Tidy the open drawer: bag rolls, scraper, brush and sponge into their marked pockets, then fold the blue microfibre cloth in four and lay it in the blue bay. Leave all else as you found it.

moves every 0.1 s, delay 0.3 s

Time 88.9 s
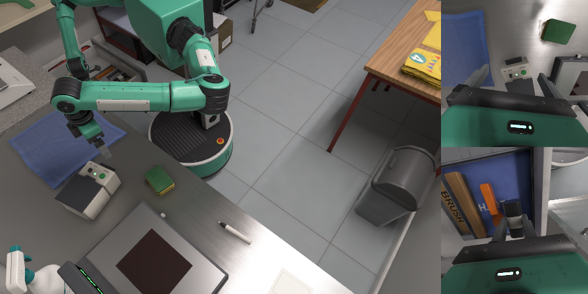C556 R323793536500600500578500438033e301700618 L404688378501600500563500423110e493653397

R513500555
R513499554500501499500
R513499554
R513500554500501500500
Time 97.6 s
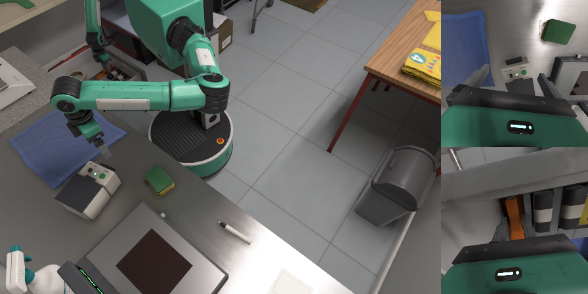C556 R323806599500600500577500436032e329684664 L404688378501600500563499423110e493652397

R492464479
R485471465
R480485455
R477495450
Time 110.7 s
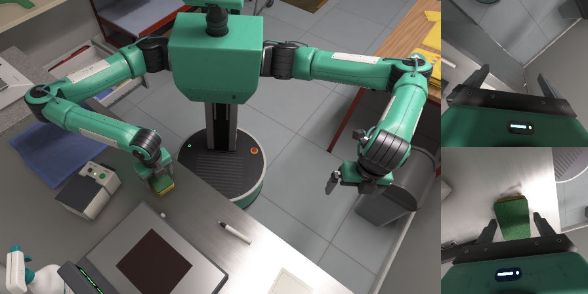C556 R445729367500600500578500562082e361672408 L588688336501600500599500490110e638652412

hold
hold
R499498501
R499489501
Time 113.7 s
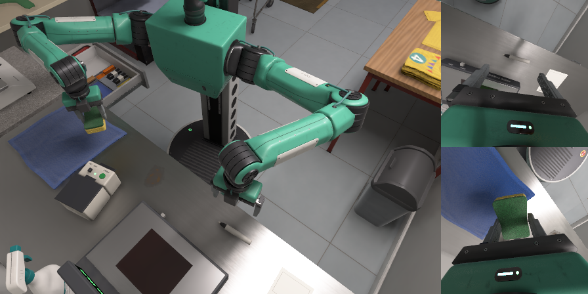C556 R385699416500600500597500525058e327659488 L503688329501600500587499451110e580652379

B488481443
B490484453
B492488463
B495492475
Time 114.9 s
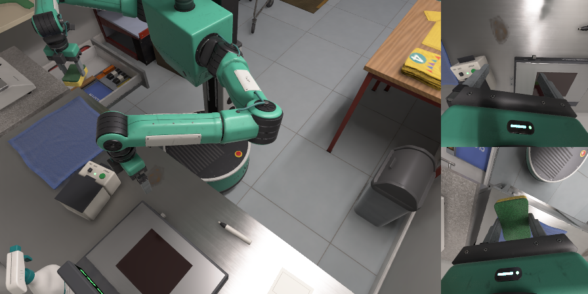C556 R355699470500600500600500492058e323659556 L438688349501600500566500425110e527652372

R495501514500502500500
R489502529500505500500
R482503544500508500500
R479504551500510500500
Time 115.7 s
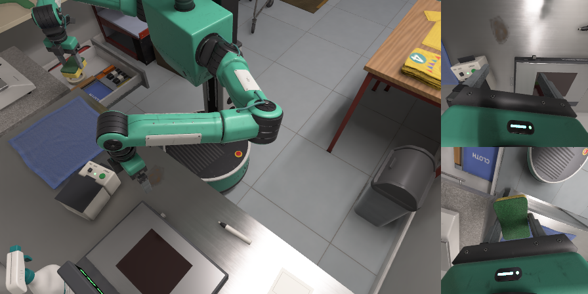C556 R347701488500600500598500480058e324664580 L438688350501600500566500425110e527653372

R486518553501511500500
R490524551500511500500
R496530547500509500500
R501535544500507500500
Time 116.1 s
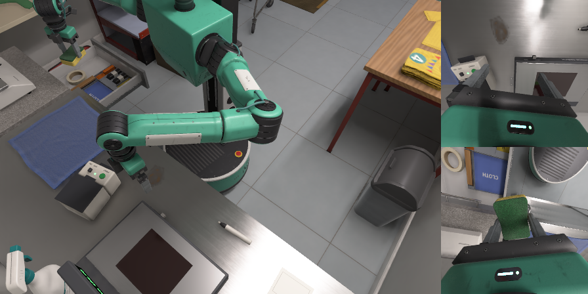C556 R339704508500600500595500468058e330669599 L438688350501600500566500425110e527653372

R506540539501506500500
R510544535501506500500
R513546532500505500500
R514546530500505500500
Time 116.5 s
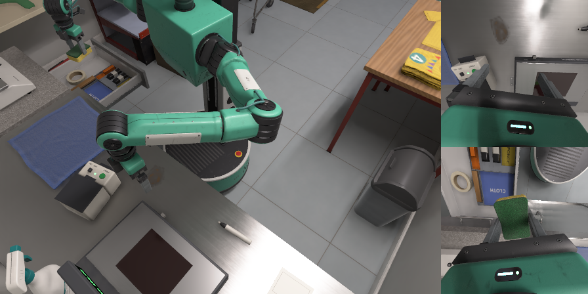C556 R337719530500600499589500455058e345678624 L438688350501600500566500425110e527653372

R515546529500505500500
R515547529500505500500e528503522 Le499500500
R514547530500506500500
R514546530500506500500
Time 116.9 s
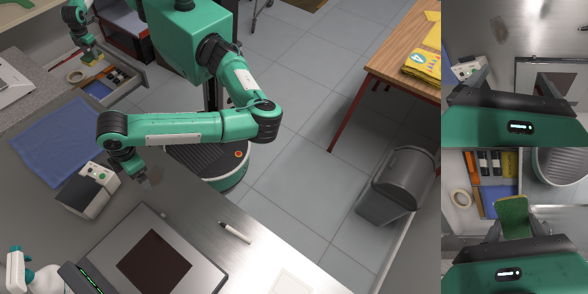C556 R342739543500600500585500448058e358680636 L438688350501600500566499425110e526653371

R514546530500505500500
R514547529500505500500e516497511
R513548525500505501500
R512550521500504501500
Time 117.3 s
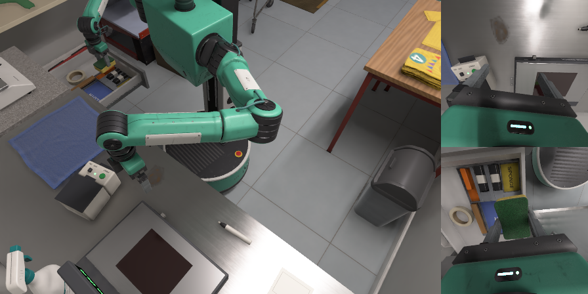C556 R347759555501600500581500441058e368680644 L438688350501600500566499425110e526653372

R511552515500503500500
R509552510
R506543505
R504531503
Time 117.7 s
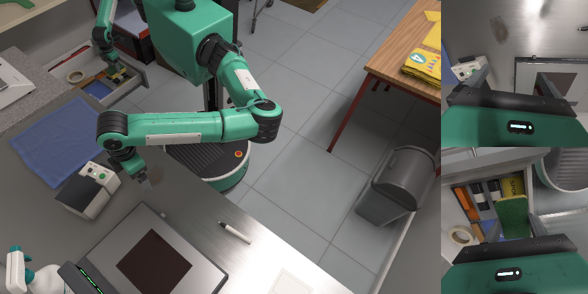C556 R352777564500600500577500436058e370679645 L438688350501600500566499425110e526653372

R503516502
R502505501
hold
hold
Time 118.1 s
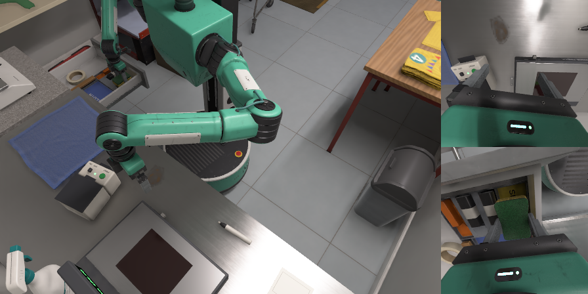C556 R355797567500600500576500435058e359681637 L438688350501600500566499425110e526653372

hold
hold
hold
R501498499
hold
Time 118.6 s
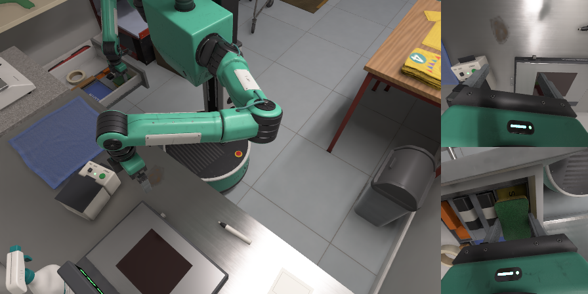C556 R355797567500600500576500435058e359681637 L438688350501600500566499425110e526653372

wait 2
R503508505
R505516509e492501494
R505519508e488503491
R503517505500499500505e488504490
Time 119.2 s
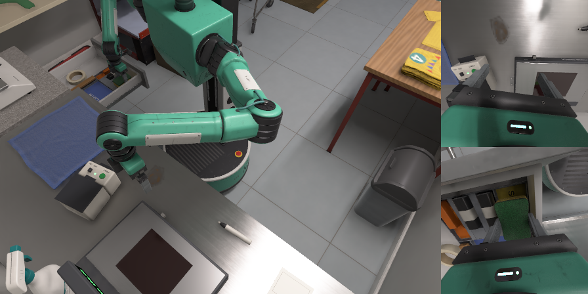C556 R355797567500600500576500435058e359681637 L438688350501600500566499425110e526653372

R500511503
R498503503500500500507
hold
R500498501
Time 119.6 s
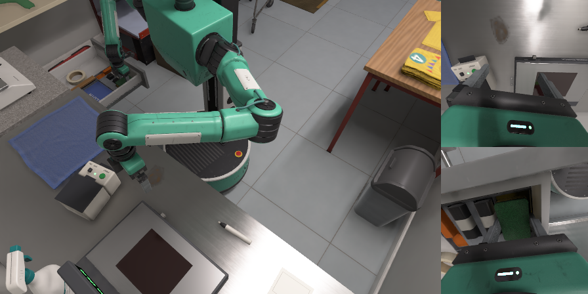C556 R356805570500600500577500436063e355683634 L438688350501600500566499425110e526652371

R501490500
R500479500
R498467500
R495459500
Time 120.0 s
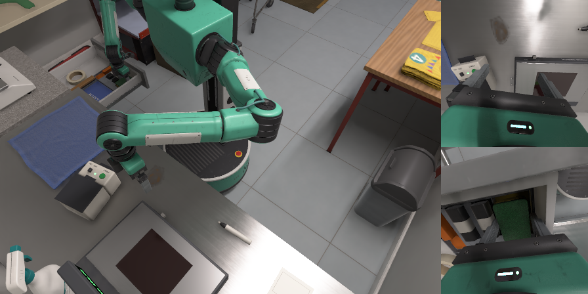C556 R356805570500600500577500436070e356682635 L438688350501600500566499425110e526652371

R488459499
R481464498
R481473498
R486482499
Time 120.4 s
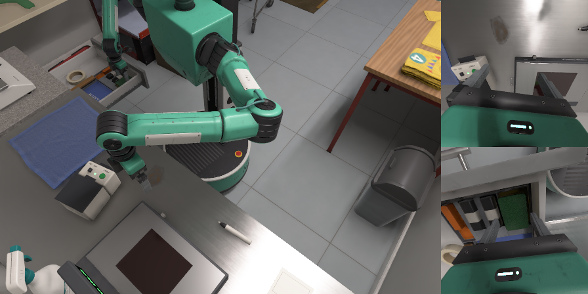C556 R354791570500600500577500436070e366676642 L438688350501600500566499425110e526652371

R493490500
hold
hold
hold
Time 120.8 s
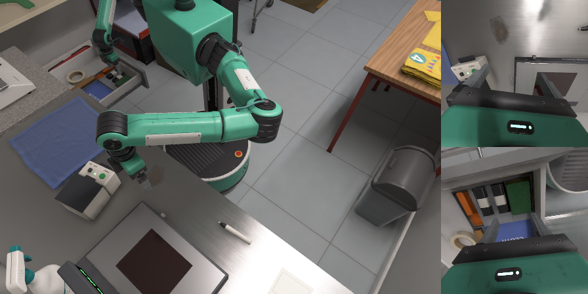C556 R347781569500600500577500436070e370675644 L438688350501600500566499425110e526652371

hold
hold
R501500501
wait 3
R498489493500504500460
R496477485500508500460
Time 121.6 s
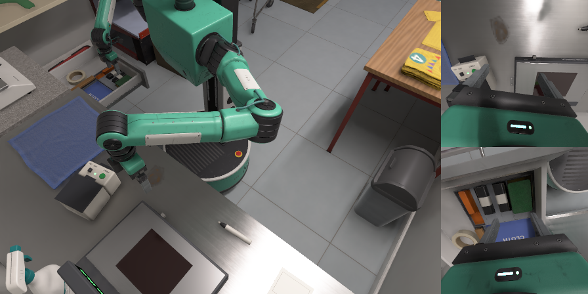C556 R347781570500600500577500436070e370675644 L438688350501600500566499425110e526652371

R494466477500512500462
R493459473500514501500
R492456471500515500500
R491455470500516500500
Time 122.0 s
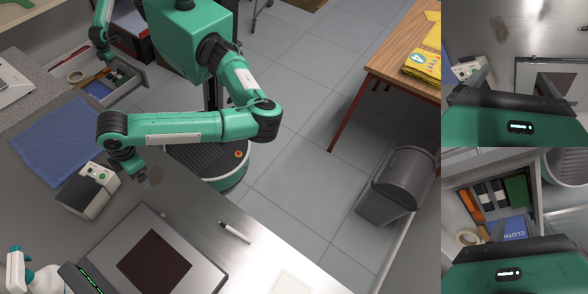C556 R346774566500600500572500430032e369675644 L438688350501600500566499425110e526652371

R491455470500516500500
R491455470500516500500 L500500502500499500460
R491455470500516500500 L496503511500493500460
R491456470500516500500 L490507522500486500460
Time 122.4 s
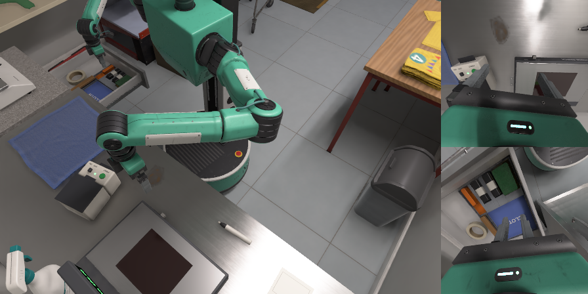C556 R341754552500600500552500414026e363678640 L438688350501600500566499425110e526652371

R491456470500516500500 L483511533500478500460
R491456469500516500500 L479514540500473501460
R493458466500517500500 L477516543500471501460e483494499
R496462462500518500500e467496460 L477516543501471500460e480491499
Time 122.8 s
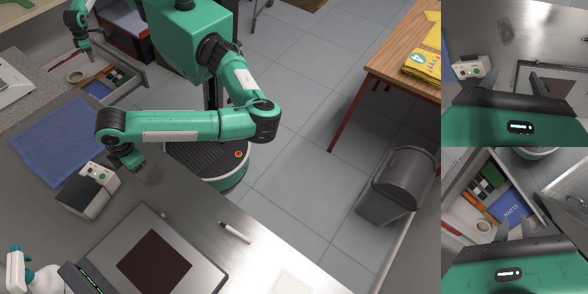C556 R338737540500600500533500406026e355679634 L435690356501600500576499435070e525652371

R498467458500519501500e466492455 L477515543501471500464e477491499
R501473454500520501500 L478515544501471501500e475490500
R505481451500521500500 L478516544501471501500
R508487448500521500500 L478515544501470500500
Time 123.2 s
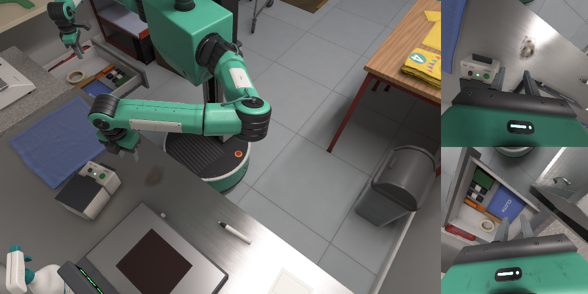C556 R335720526500600500508500400026e342679620 L425697373501600500596499471030e519650371

R511494448500521500500 L478516543501470500500
R513499448499520501500 L477516543500470501500
R514503448499520501500e485494445 L478516543500471501500e462489506
R515504448499520501500 L478515544501471500500e460487508
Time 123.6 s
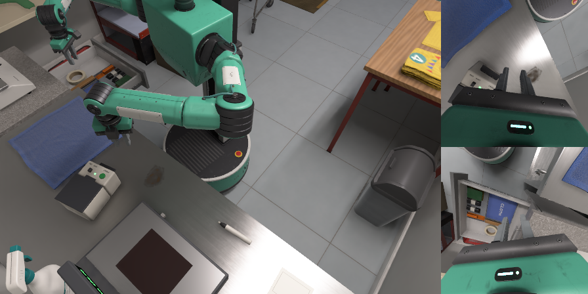C556 R337713504500600501479501402026e329676598 L416704391501600500599499513026e508646371

R514504448499519500500 L478515543501471500500e458489510
R514505451499518500500 L478515541500472500500e458492511
R511504461500515500500 L483512533500477501500e467494510
R509502472500511501500 L488508524500483501500
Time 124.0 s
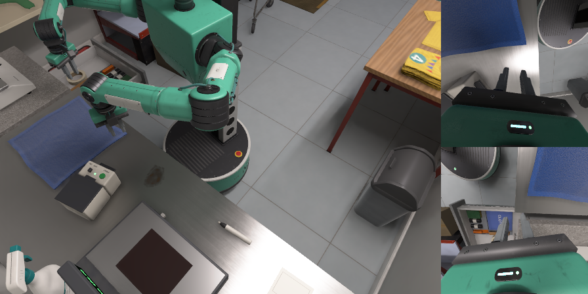C556 R343715480500600500449500414026e321673569 L405712411501600500582499557026e488640375

R505500486 L495503513501491501500
R503499496499502500500
R501499500
L501499500500500500500
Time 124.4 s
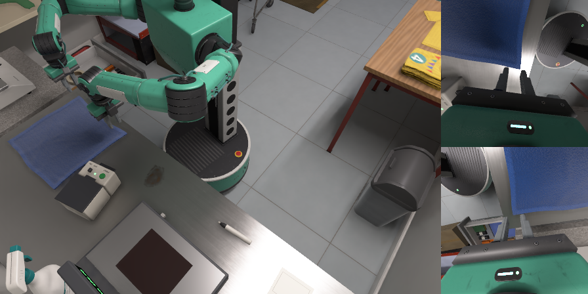C556 R347716467500600501435500424026e321673555 L399716422500600500565500576026e478638378

R500501501 L501501501
R501512503 L504512503500501500500
R501524505500501500500 L507524505
R502530505 L508530504500502500500
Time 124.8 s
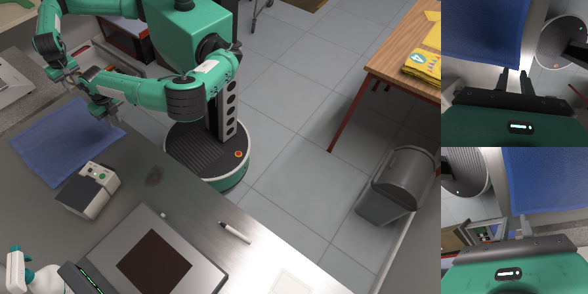C556 R347717467500600500435500424026e321673555 L399716422500600500565500576026e478638378

R502529504 L506529503
R502525502 L504526502e491510499
R501521501 L502521501
R501512501 L501512501
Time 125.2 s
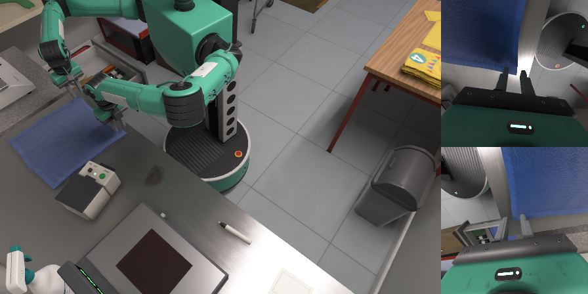C556 R347726468500600500434500425026e321677557 L401726423500600500567500575026e477641377

R501506501500501500500
R500506500500501500473 L501507500500500499474
hold
L502507501
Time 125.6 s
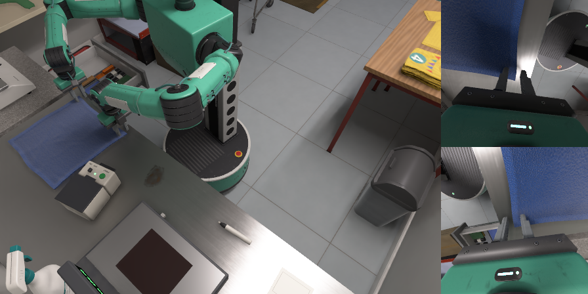C556 R347732468499600499434499425027e320680558 L401732423499600499566501575026e475644376

hold
hold
hold
hold
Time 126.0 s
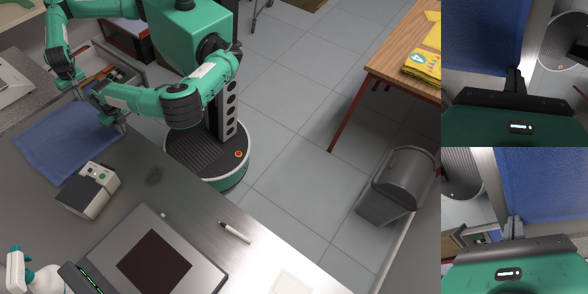C556 R347732468499600498434498425003e320681558 L401732423499600498566502575003e474643376

hold
R496495496 L498497495
R490484490 L492485489
R484471481 L485471481
R483461477 L482461477
R481458475 L481459474
R479461473e504479473 L479461472e497490505
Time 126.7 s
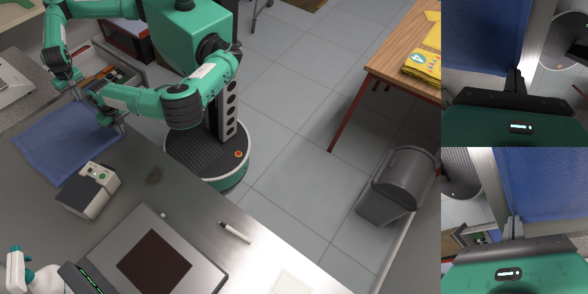C556 R345730466500600499434499425003e320680556 L399730421500600500566500575002e475644376

R476466470 L476466470e492492506
R474470467 L473471468
R471478465 L471479464
R470486463 L470486462
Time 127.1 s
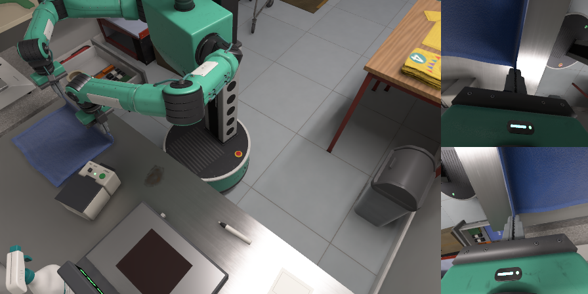C556 R335712454500600500434500425003e322670544 L390712409500600500567500575002e475639378

R469499462 L470498461
R470510463 L470510463
R471521465500500501500 L472521464e471520505
R473527467 L474528467e471521506
